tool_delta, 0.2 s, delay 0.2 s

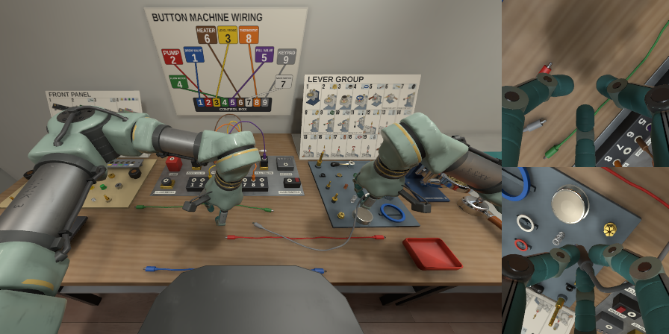R 325 406 309, 18 96 20, -98 17 8, 10, tips 0 -14 147, 11 6 148, -11 6 147. L -93 431 283, -28 96 9, -90 -29 31, 25, tips 0 20 147, 17 -10 147, -18 -10 147. Base. Head 0 42. Camera 550, 0 68 74, 100 0 0

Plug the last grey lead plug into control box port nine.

R509504497509516493490t500501499i497499498m504498498 L442403495500494518499t500500500i500500500m500500500 B500500500
